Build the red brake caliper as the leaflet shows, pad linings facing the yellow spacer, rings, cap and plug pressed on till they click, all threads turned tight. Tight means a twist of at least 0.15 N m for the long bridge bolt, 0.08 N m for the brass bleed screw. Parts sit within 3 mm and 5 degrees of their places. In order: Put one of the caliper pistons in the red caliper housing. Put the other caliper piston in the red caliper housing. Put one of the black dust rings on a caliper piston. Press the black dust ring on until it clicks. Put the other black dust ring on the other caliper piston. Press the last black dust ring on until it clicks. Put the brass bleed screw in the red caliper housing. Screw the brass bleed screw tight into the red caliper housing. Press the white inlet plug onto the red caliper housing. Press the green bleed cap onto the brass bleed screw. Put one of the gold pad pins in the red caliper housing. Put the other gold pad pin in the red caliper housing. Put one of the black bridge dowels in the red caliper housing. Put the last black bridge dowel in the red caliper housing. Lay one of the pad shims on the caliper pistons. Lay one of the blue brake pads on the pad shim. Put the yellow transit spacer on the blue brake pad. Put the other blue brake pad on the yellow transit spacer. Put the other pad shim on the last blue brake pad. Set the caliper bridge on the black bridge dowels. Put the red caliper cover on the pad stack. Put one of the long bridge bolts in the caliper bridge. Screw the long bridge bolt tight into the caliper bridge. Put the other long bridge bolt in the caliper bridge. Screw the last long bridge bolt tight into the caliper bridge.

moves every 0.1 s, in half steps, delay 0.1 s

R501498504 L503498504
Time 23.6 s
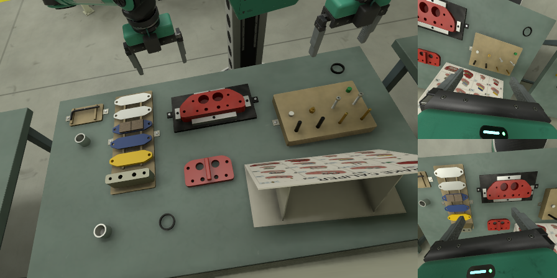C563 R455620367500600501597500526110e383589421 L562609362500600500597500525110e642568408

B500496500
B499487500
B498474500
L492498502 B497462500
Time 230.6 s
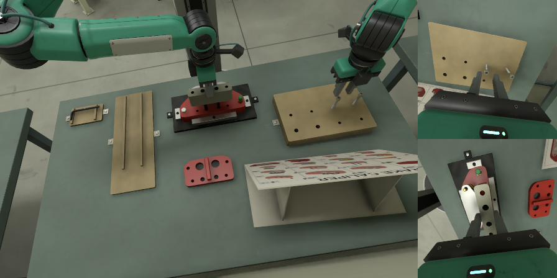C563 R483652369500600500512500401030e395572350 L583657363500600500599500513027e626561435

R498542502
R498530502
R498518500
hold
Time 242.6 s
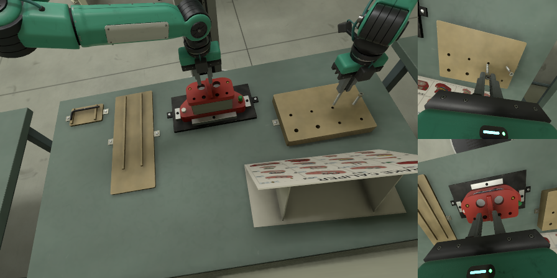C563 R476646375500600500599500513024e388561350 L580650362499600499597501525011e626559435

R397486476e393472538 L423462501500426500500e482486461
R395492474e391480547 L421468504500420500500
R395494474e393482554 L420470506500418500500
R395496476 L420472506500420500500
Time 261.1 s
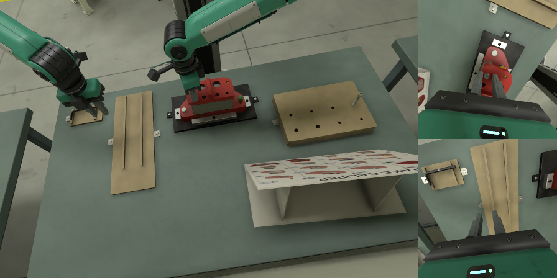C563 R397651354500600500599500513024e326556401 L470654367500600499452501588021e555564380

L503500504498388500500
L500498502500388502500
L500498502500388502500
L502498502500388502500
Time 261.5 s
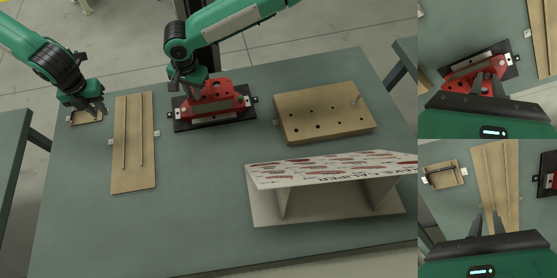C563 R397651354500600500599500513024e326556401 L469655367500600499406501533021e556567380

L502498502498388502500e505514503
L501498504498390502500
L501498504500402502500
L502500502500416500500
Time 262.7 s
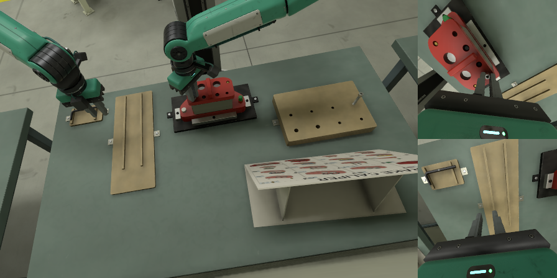C563 R396651354500600500599499513024e326556401 L469655367500600499438499421011e558573382

L503498505500520500500
L503498505500554498500
L503498505500582498500
L503498505500600498500e489478494
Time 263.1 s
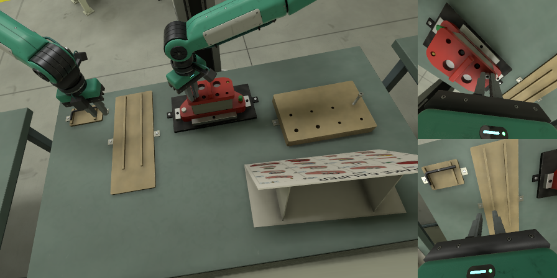C563 R396651354500600500599499513024e326556401 L469655367500600498415499447011e557571381

L503498505500610498500
L503498505500612498500
L503498504502614498500
L501498504499614496500
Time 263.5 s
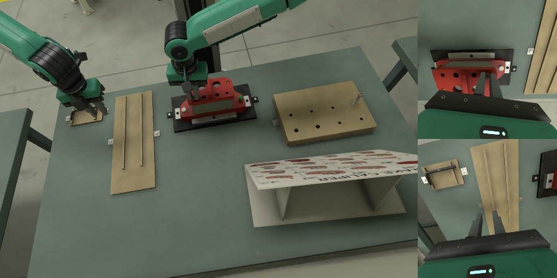C563 R397651354500600500599500513024e326556401 L470655367500600498401500516011e556568381

L501498504500614498500
L501498504500610498500
L501498504500612498500
L499498504500612498500
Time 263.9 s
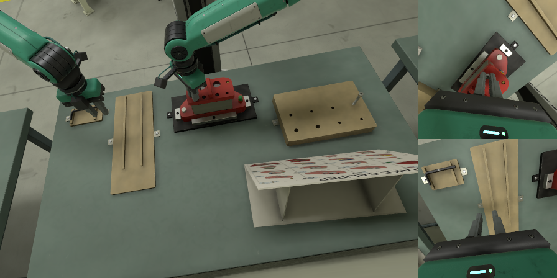C563 R397651354500600500599500513024e326556401 L470655367500600498456502590011e555564380

L499498506500612498500e487484497
L499498506500612498500
L499498506502610498500
L499498506502612498500
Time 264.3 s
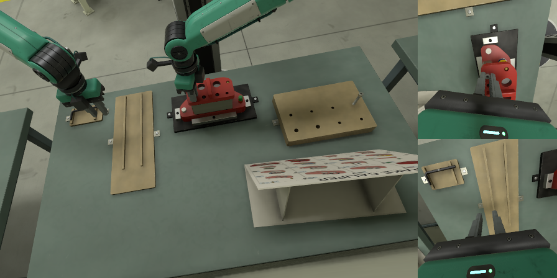C563 R397651354500600500599500513024e326556401 L470655367500600498537502593011e553561379

L499498506502612498500
L500498508502612498500
L500498508502612500500
L500498508502612500500
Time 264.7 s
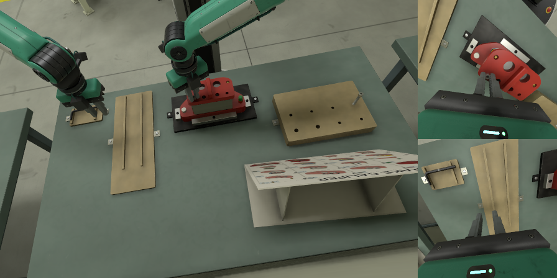C563 R396651354500600500599499513024e326556401 L470655367500600498594501535011e552559379

L500498508500612498500
L500498508500610498500
L502498508502612498500e489492498
L502498508502612498500e489490498
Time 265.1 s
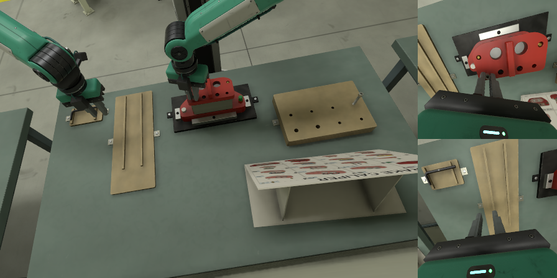C563 R397651354500600500599500513024e326556401 L469655367499600498593500463011e552558379

L502498508501604496500
L502498508499594496500
L502498508500570498500
L502496508502534500500
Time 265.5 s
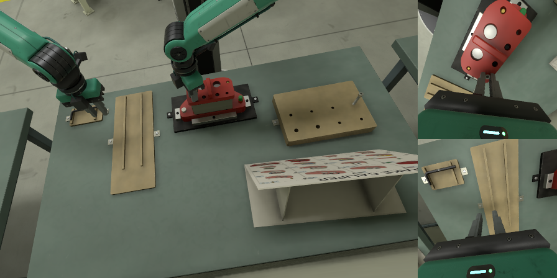C563 R396651354500600500599499513024e326556401 L469655367500600498544498410011e551556379

hold
hold
L504496507500498500511
hold
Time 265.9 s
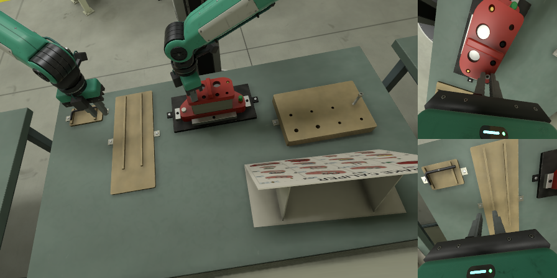C563 R397651354500600500599499513024e326556401 L469655367499600498536498407011e551556379

hold
hold
L500500500500494500500
L500500500500464500500
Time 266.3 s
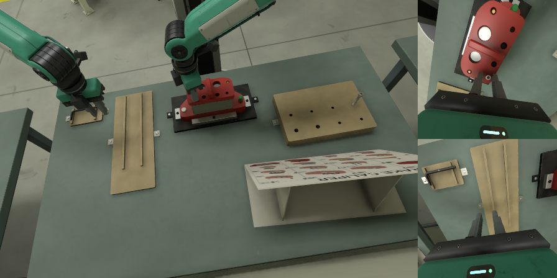C563 R397651354500600500599500513024e326556401 L470655368500600498537499407022e551555379

L500498502500430500500
L503498504500408502500
L503498504500394502500
L500498502500390502500e500506500
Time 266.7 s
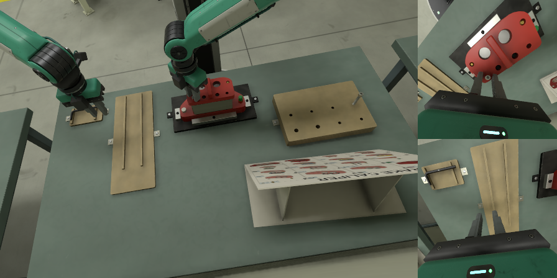C563 R396651354500600500599499513024e326556401 L470655367500600498580499440022e551557379

L500498502500388502500
L500498502500388502500
L501500504500390502500
L503500504498388502500
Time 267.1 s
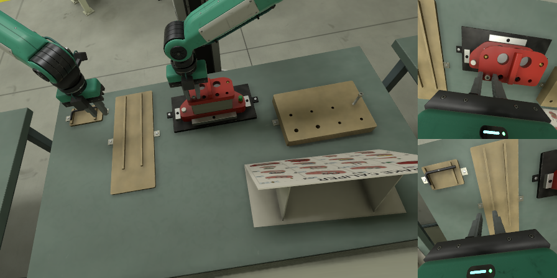C563 R396651354500600500599499513024e326557401 L469655367500600499596500529022e552559379

L502498502498388502500e504506501
L502498502500390502500
L500498502500390502500
L501500504500388502500
